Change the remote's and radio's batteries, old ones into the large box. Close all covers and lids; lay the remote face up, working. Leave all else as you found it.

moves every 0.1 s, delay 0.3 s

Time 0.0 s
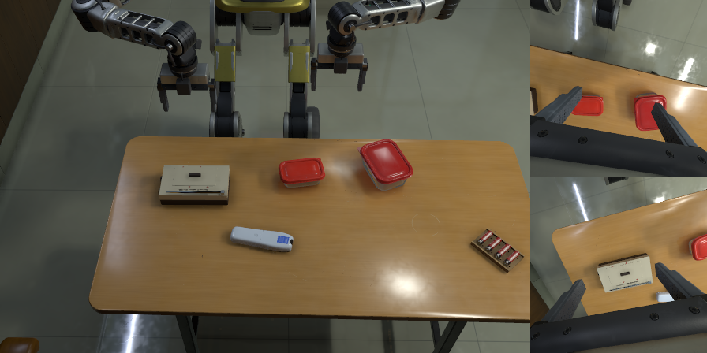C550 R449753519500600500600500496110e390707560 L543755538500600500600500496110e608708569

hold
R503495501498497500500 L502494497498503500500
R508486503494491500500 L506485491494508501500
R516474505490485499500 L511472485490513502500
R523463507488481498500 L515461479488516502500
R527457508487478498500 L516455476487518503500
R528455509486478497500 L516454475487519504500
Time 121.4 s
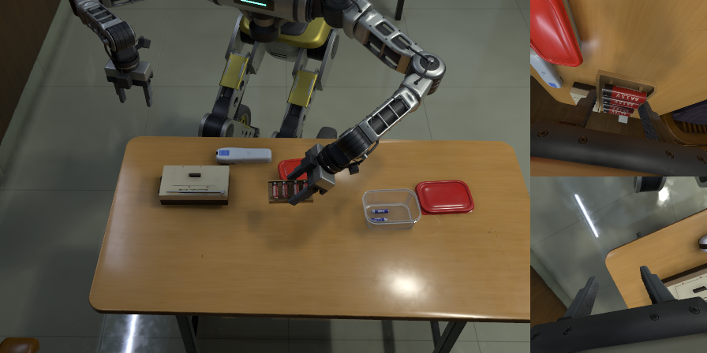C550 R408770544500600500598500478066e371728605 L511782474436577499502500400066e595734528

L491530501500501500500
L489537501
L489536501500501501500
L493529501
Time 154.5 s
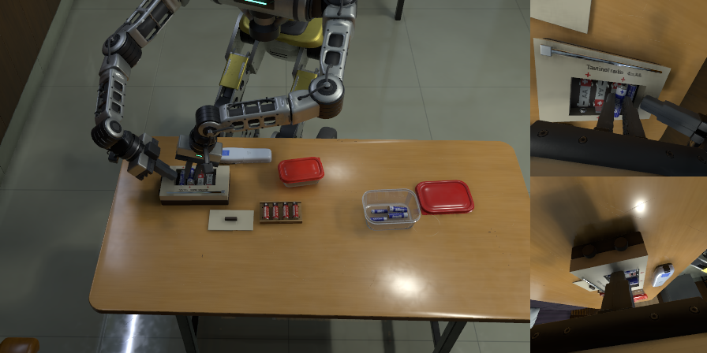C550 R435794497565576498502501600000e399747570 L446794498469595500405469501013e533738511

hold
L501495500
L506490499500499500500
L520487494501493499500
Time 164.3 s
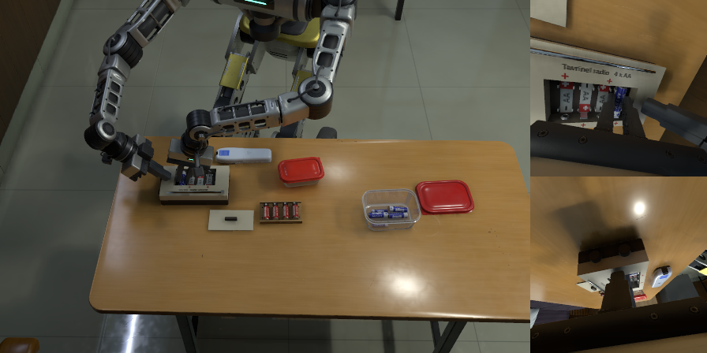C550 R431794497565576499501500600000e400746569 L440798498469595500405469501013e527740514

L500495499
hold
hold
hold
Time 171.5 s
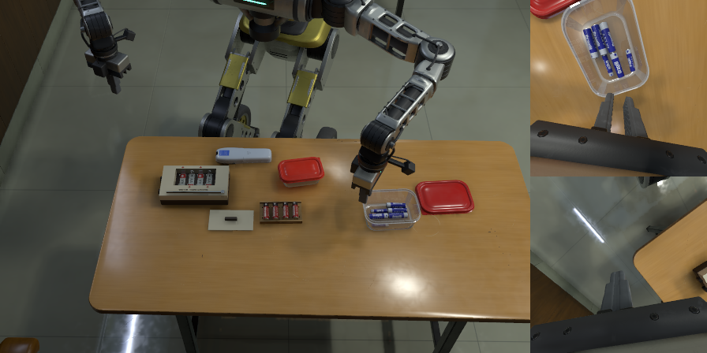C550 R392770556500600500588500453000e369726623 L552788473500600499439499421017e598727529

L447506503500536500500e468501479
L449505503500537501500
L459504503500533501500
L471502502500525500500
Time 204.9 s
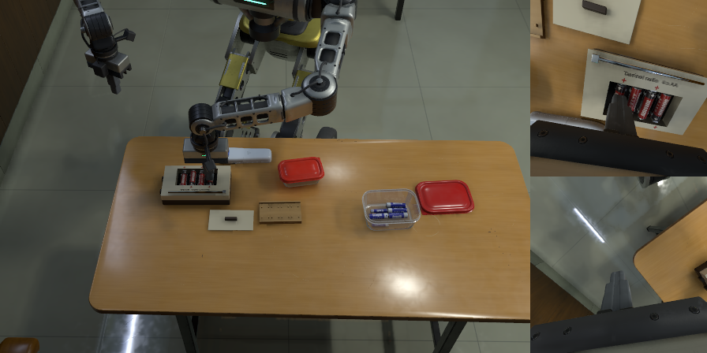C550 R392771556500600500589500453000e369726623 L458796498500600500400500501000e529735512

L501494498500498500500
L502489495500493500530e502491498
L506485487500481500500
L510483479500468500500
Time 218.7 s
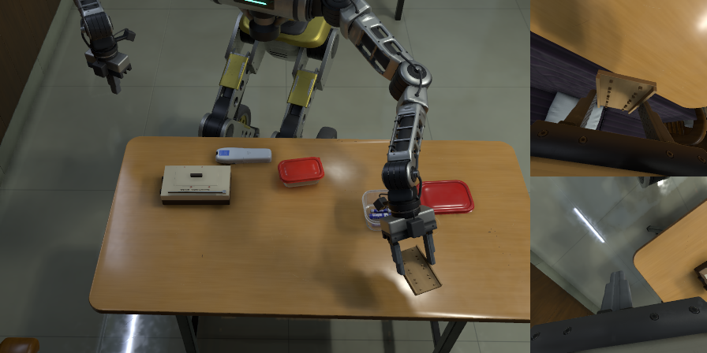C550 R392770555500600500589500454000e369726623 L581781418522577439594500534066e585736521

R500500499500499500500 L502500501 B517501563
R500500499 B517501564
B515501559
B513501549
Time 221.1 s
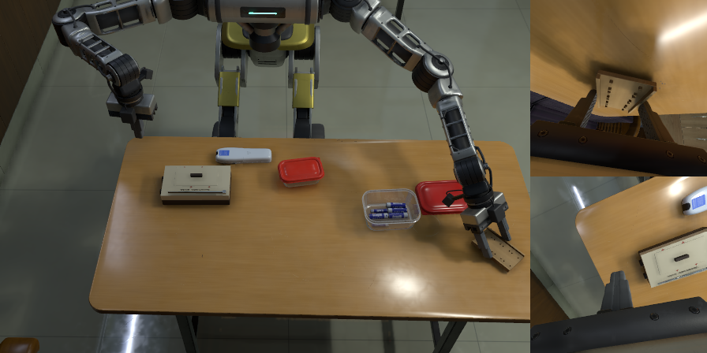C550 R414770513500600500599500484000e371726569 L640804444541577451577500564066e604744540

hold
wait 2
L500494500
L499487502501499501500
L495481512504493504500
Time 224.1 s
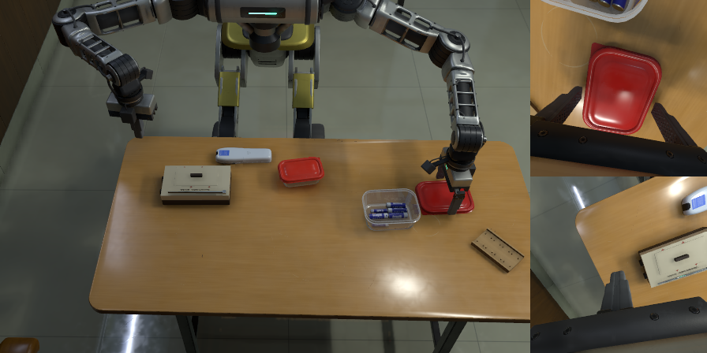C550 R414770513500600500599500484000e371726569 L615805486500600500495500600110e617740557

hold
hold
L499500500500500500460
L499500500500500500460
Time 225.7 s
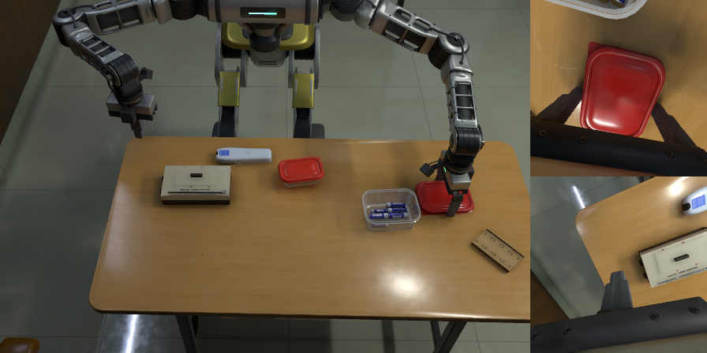C550 R414770513500600500599500484000e371726569 L615806486500600500496500600108e617740557

L484456508e505485504
L473464513e505488507
L464474516
L458486519
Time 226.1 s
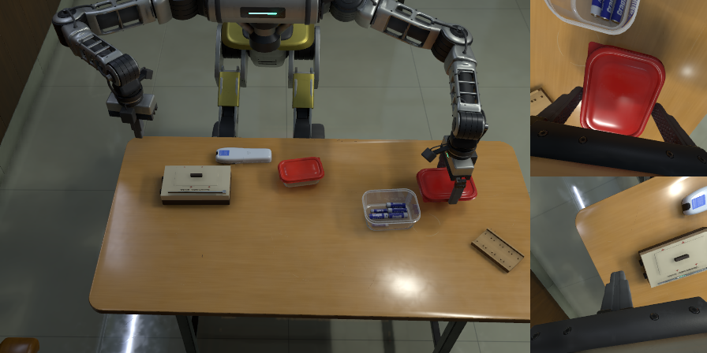C550 R414770513500600500599500484000e371726569 L613791487500600499495501600108e619735559

L455498520501501500500
L454506521
L453511521
L454512521
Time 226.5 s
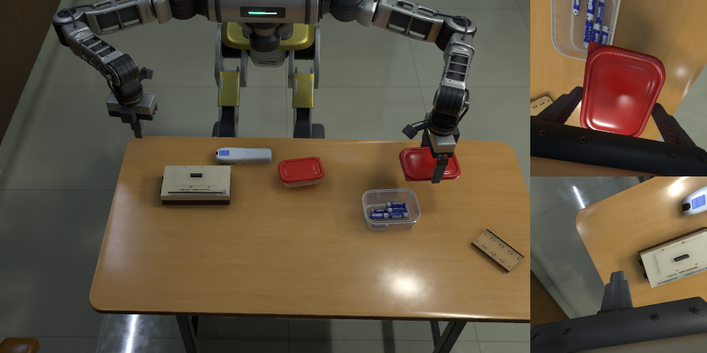C550 R414770513500600500599500484000e371726569 L599779494501600499495501600108e621731562

L456511520
L464507516
L475504511
L488501506
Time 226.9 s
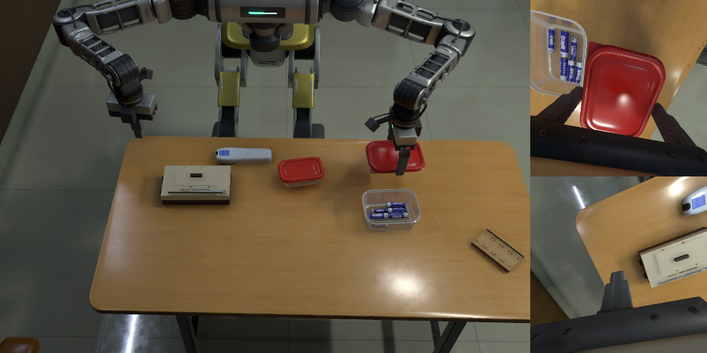C550 R414770513500600500599500484000e371726569 L578783503501600500496500600108e620734561

L496500502
hold
hold
L503501490
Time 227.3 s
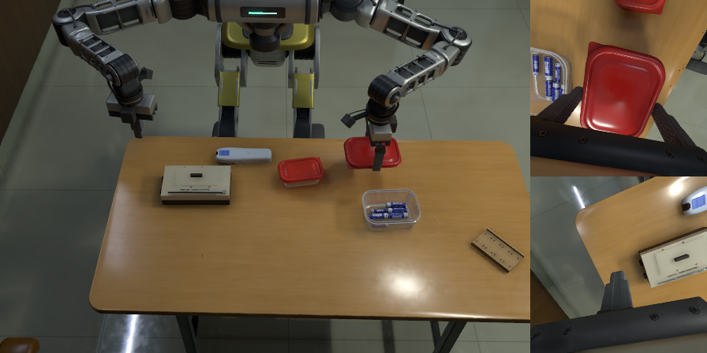C550 R414770513500600500599500484000e371726569 L567785508501600500496500600108e618737558

L506501479
L508501466e491502483
L510501457
L511501453
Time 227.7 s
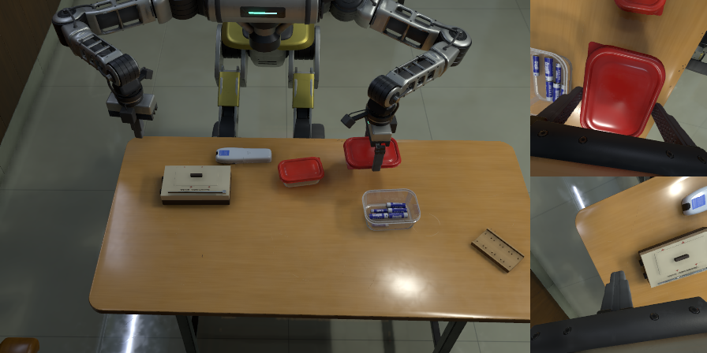C550 R414770513500600500599500484000e371726569 L568785505500600500496500600108e617738556

L511503452499500500500
L511507454
L510512459
L507514471
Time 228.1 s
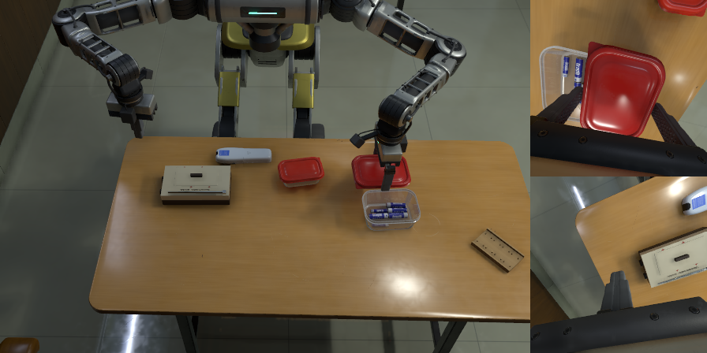C550 R414770513500600500599500484000e371726569 L571785489500600501496499600108e612739548

L504516483
L502514492
L501511498
L500509500
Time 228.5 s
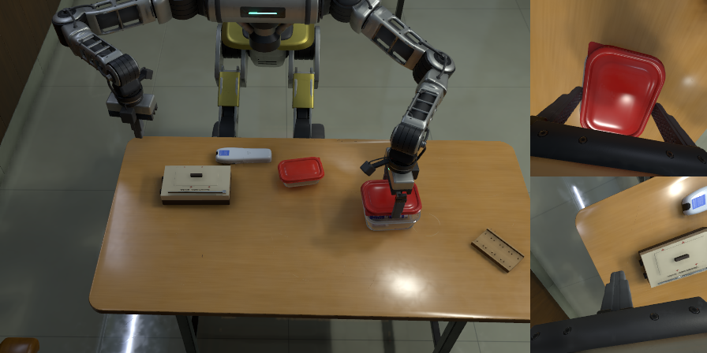C550 R414770513500600500599500484000e371726569 L576790472500600501496499600108e604741538

L500512500
L500514500
L500516500
L500516500497500500500
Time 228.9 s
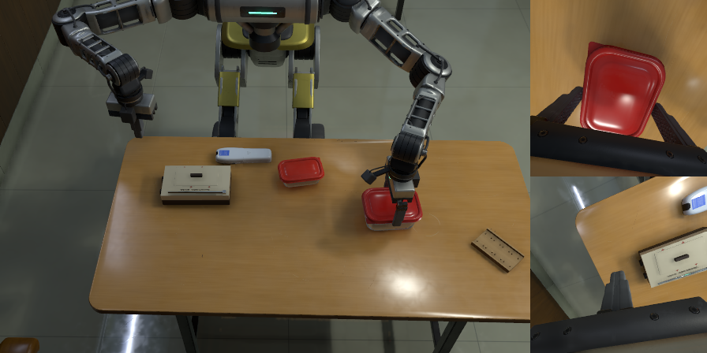C550 R414770513500600500599500484000e371726569 L576793470500600501496499600108e602742537

L501512501
L501509502
hold
hold
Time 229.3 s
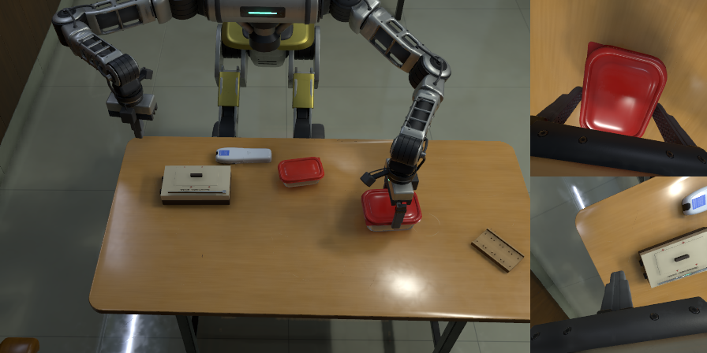C550 R414771513500600500599500484000e371726569 L576796470500600499496501600108e602743538

L501506502
L501503502502500500510
L501501502
L500498501
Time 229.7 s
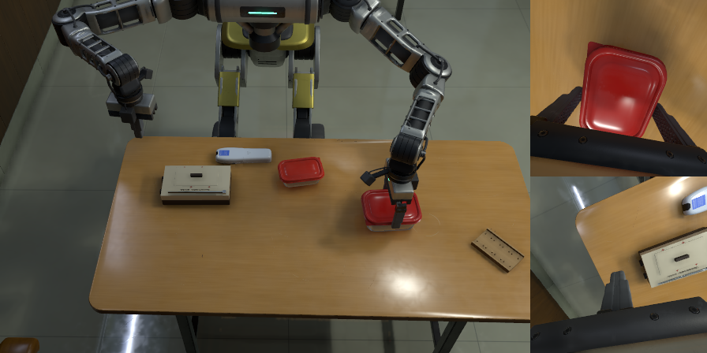C550 R414770513500600500599500484000e371726569 L576796470500600498496502600108e602743538

L500497500
L500500500
L500503500
L500504500500500500460
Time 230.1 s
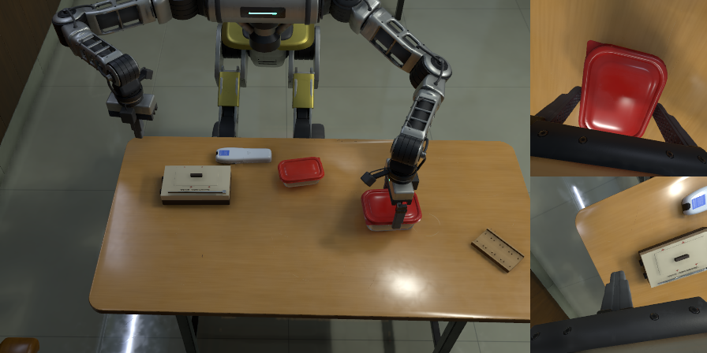C550 R414770513500600500599500484000e371726569 L576796470500600499496501600110e602743538

L500502500500500500460
L500501500500500500490
L500501500500500500490
L500501500500500500490
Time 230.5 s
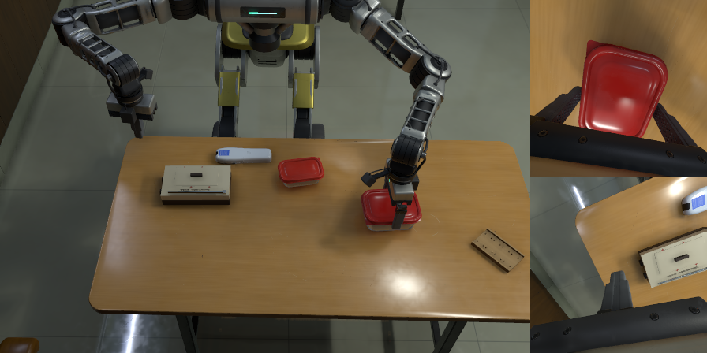C550 R414770513500600500599500484000e371726569 L576796470500600499496501600108e602744538

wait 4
L500497500
L500492502500502500500
L500484509500509500500
L501481519500519500500
L502483534500533500500e524488523
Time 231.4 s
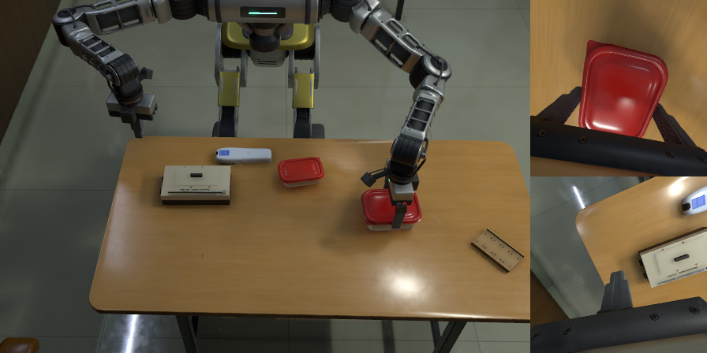C550 R414771513500600500599500484000e371726569 L576796471500600500497500600108e603743538

L503489547500545500500e529486532
L503497553501550500500e529488539
L503504554501551500500e525487539
L503510549501547501500e520487536
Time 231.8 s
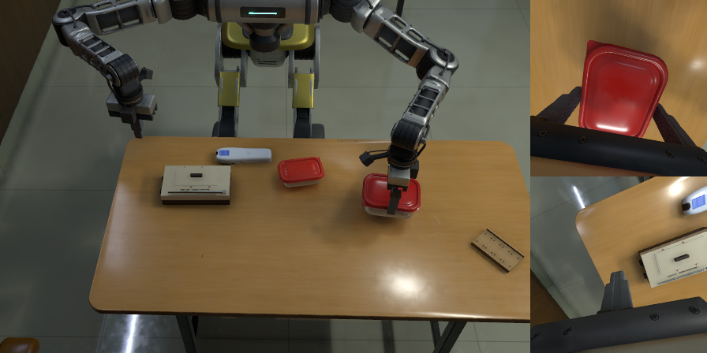C550 R414771513500600500599500484000e371726569 L577789482500600499534501594108e612738548

L502514540501540501500e514489529
L501515525501525500500
L500512511500511500500
L500509504
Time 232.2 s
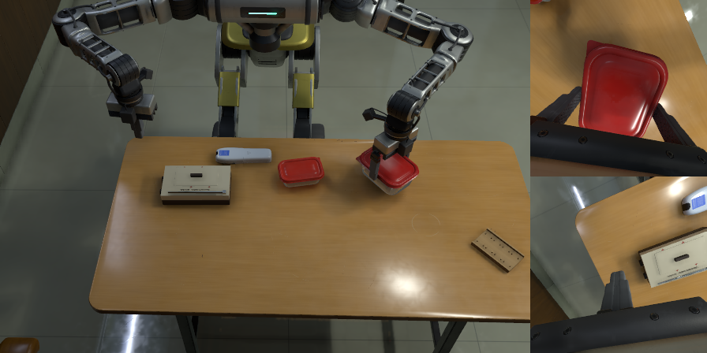C550 R414770513500600500599500484000e371726569 L578790501500600499584501554108e620734560

L501506501500500500510
hold
hold
hold
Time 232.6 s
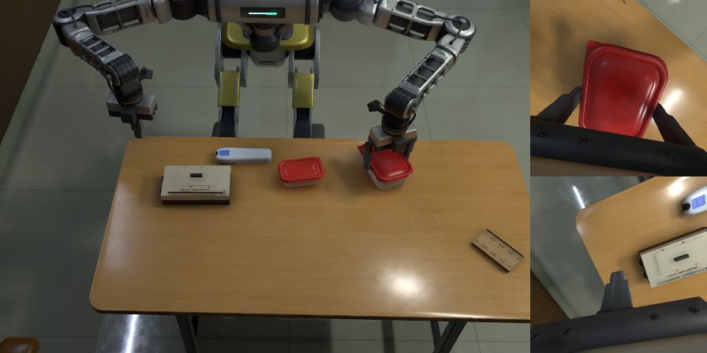C550 R414770513500600500599500484000e371726569 L578796508499600500595501532108e622733565

hold
hold
hold
hold
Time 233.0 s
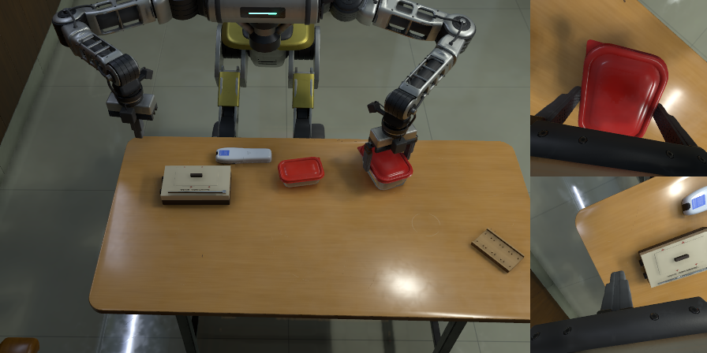C550 R414770513500600500599500484000e371726569 L578796508500600500595500532110e622733565

hold
hold
hold
hold
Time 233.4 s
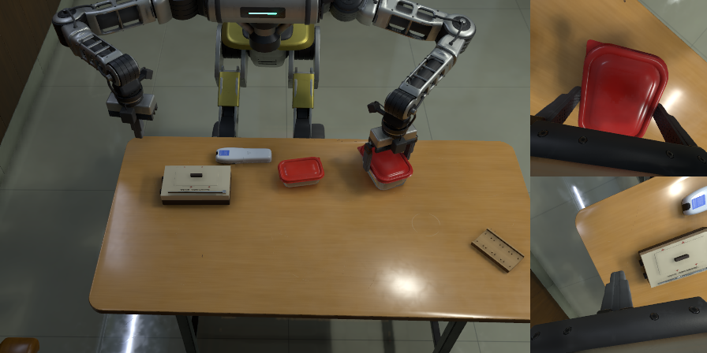C550 R414770513500600500599500484000e371726569 L578796508500600500595500532110e622733565

R509504501497489500500 L500493500
R519509502493477500540 L498485499500501500500
R533516504490466499540 L493478498497505499500
R545520506488458498540 L486473496492511498460
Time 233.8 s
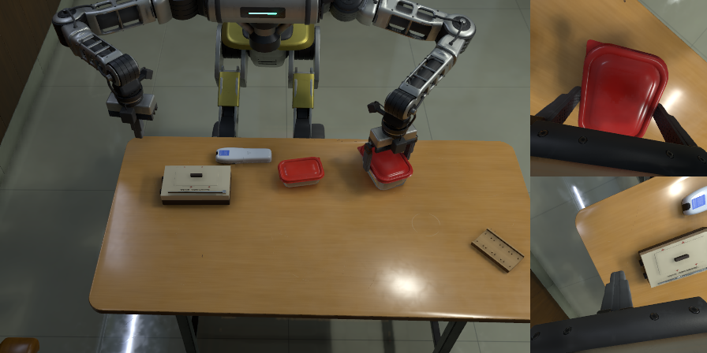C550 R414770513500600500599500484000e371726569 L578796508500600500595500532110e622733565

R552522508488456496527 L475470492484522498460
R554523509490458494500 L465468488478531498470
R554524509491459492500 L459466488476534500500
R554523510492459490500e508513487 L457465488476533503500
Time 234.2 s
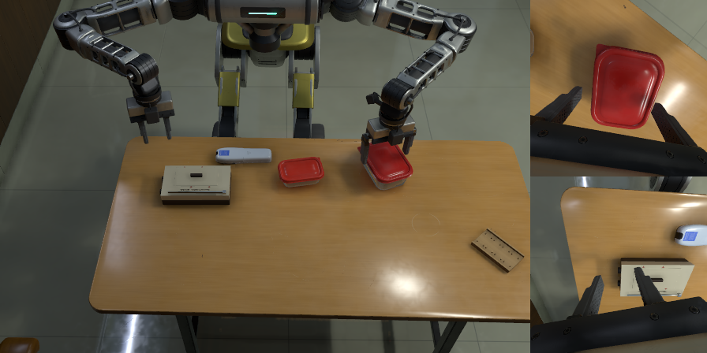C550 R431778515506599485592500540063e372730567 L573786507501600491598501520083e622731565

R554522512493457489500 L456463489478531506500
R551520512495456488500 L455462490480530509500
R540516510497463489500 L455461492482530511500
R527511507498472491500 L456460493483529512500
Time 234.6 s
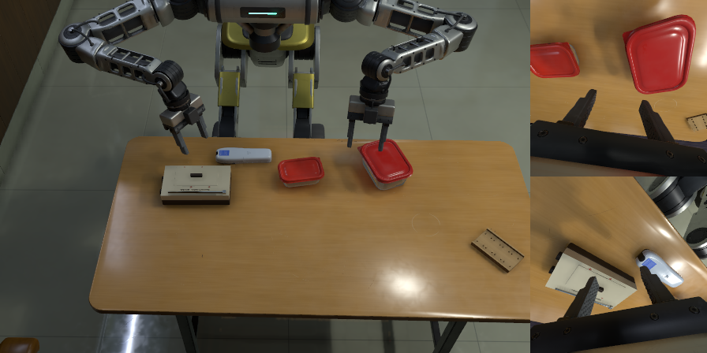C550 R452787519526595483557499582066e374735563 L558773502490592462597500476068e622730564

R513506504499485495500 L455460494484528514500
L455460495486529517500e497502491
L455459497488531519500
L456458498489532520500
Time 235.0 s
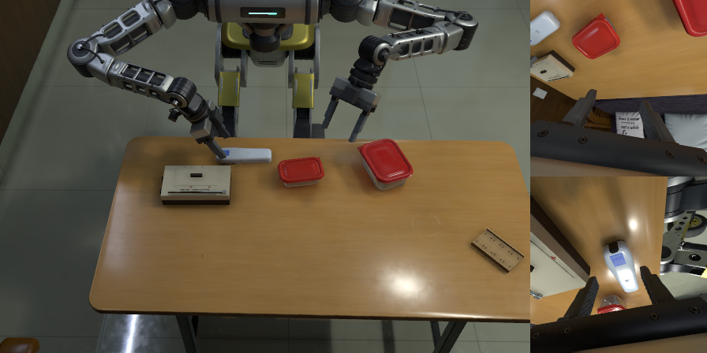C550 R469794523546589498505500600066e379742556 L538755499457575449577500436068e622729564

L457458500491533523500
L460460501493534525500
L470468502496529522500
L481478503498522516500
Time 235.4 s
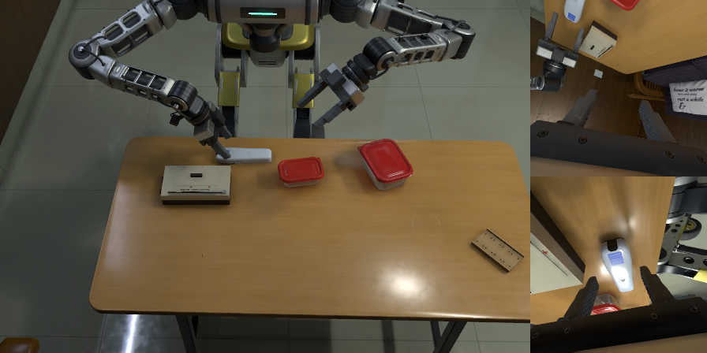C550 R470795524547588499501500600066e380742556 L519738497420550466540501408068e618733556

L490489502499512509500
hold
L500500501
hold
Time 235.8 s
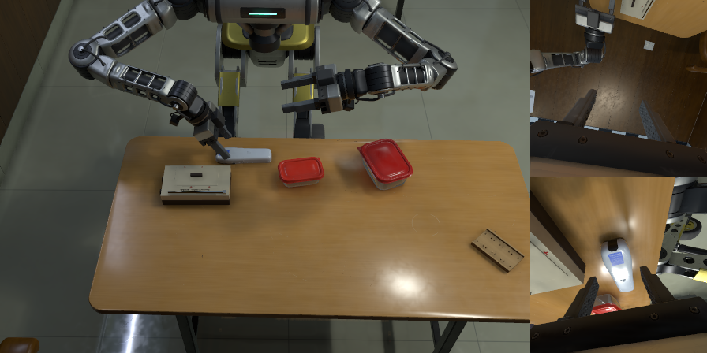C550 R470795523547588499501500600066e380742556 L505723498402520502498500400068e606744542

hold
R500505500
R501510501500499500500
R501516501
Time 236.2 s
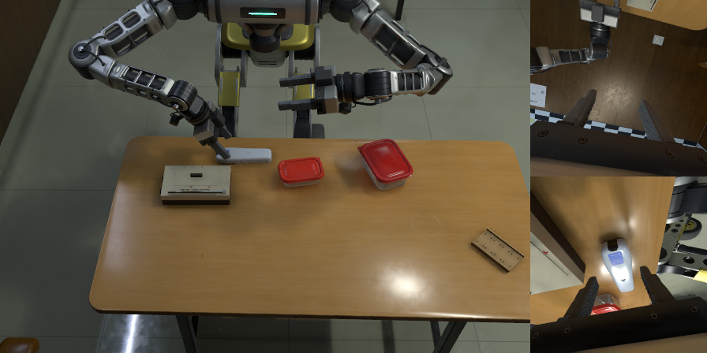C550 R470795523547588499501500600066e380742556 L505723498402517505494500400068e604746541

R500519501
R500518501
R500514501500500501500
R500508500
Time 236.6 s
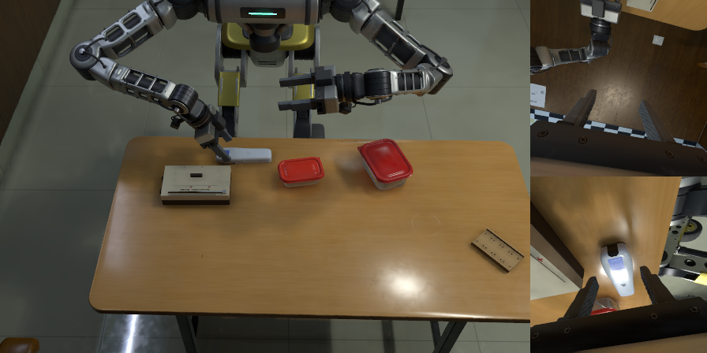C550 R470799524547588500500500600066e380744556 L505723498402518505494500400068e604746541

R500505500
hold
hold
R500500500500500500460
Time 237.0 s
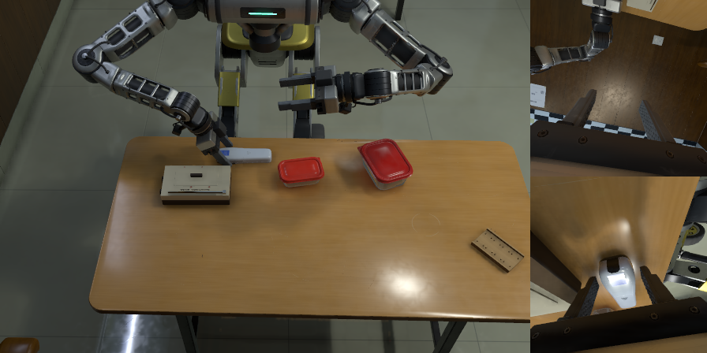C550 R470805524547589500500500600066e381747557 L505723498402518505494500400068e604746541

R500500500500500500460
R500500500500500500460
R500500500500500500490
R500500500500500500490
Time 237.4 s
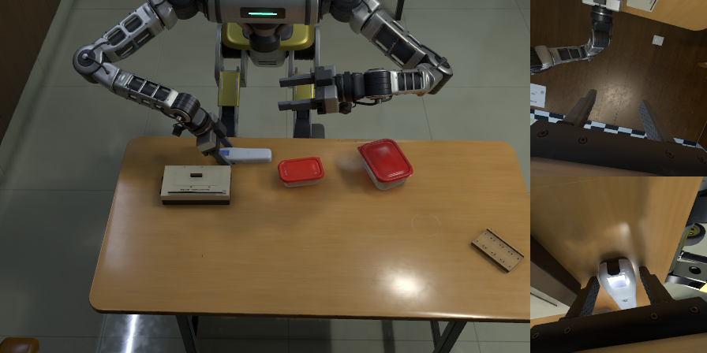C550 R470805524546589500500500600048e381747557 L505723498402518505494500400068e604746541

R500500500500500500490
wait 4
R501491498500500496500
R502479495500500491500
R506464489500500480500
R510451484500501470500
R509443481499502466500
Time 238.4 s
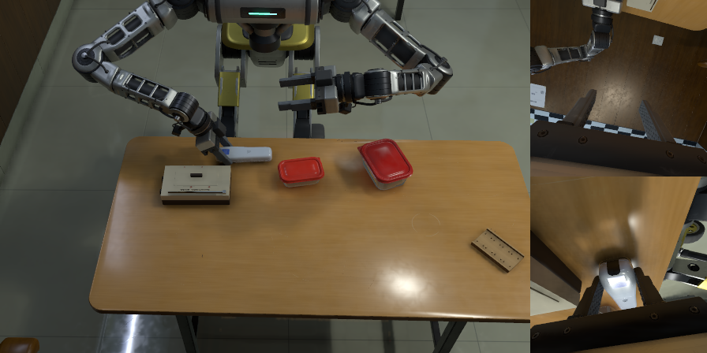C550 R471801523552585500500500600048e380745558 L505723498402518505494500400068e604746541

R508440481499501467500
R507439481499501469500e498502508
R506439481499501470500e502506502
R506439481499501469500e506515500 L497500500
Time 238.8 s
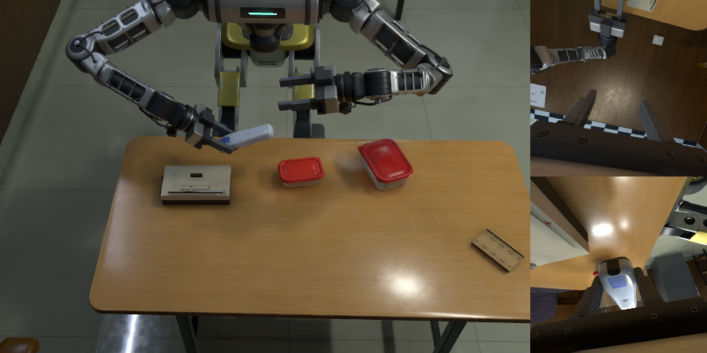C550 R474781517581558499502500600048e376744564 L505723498402518505494500400068e604746541

R507440481499501467500e513529497 L492501500
R506441480498501462500e528550496 L477500501
R504447479498501458500e545567497 L463500502
R500464482499501462500e553565500 L462500503
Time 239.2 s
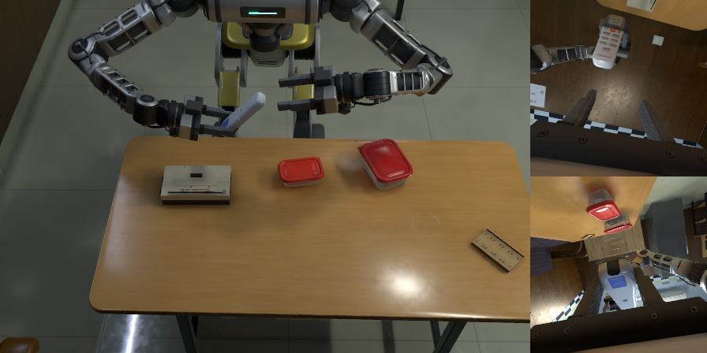C550 R477751507599510497503500600048e378750566 L503723498402518505494500400068e603745540

R498481487499501471500e551551503 L471500502
R499493494499501484500e533529503 L484499501
hold
hold
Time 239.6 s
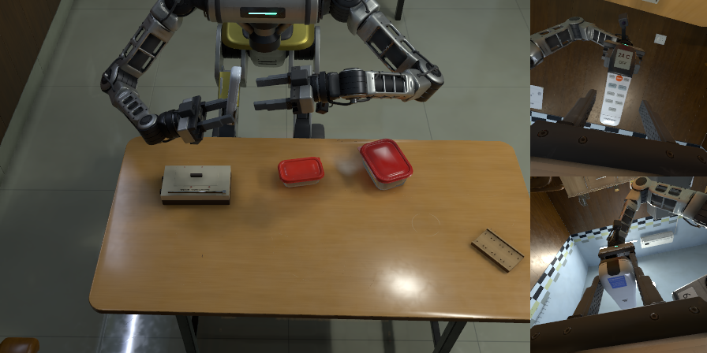C550 R478735500592461496505500600048e393771565 L490723499402518506494500400068e597746534

hold
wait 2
R501499501
hold
hold
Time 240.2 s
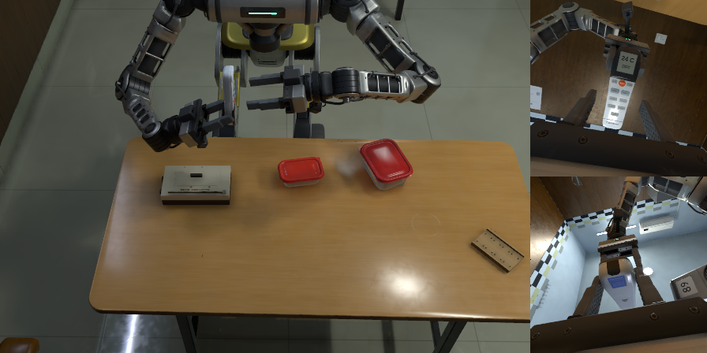C550 R477735499588453495506501600048e401778566 L487723499402518505494500400068e595745532

hold
L496501500
L492502500
L486503500
L482503501
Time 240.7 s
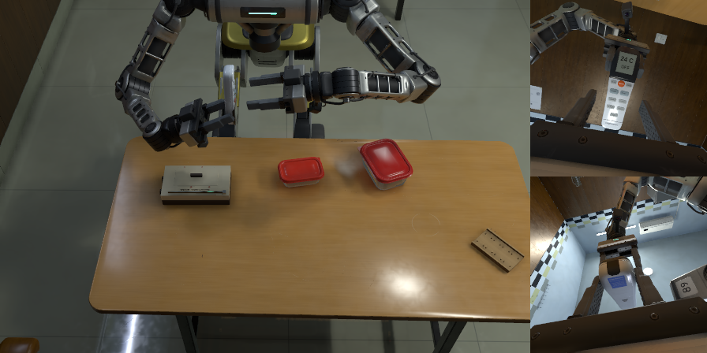C550 R478734499588454496505501600048e401778566 L487723499402518505495500400068e595745532

L481503501
L481503501
L485502501
L490502501
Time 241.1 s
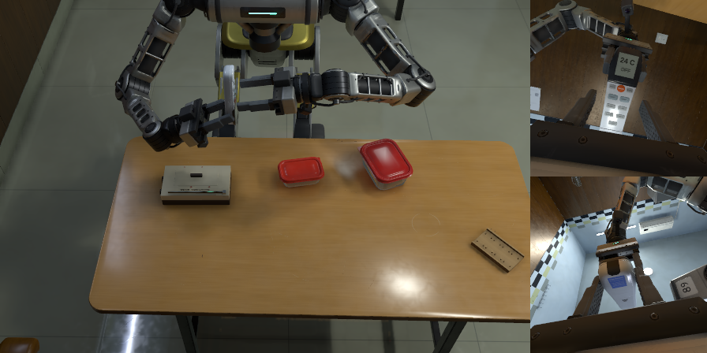C550 R478734499588454495506501600048e401778566 L479724499402518506494500400068e590746529

L495501500
hold
hold
L501500500501500500460
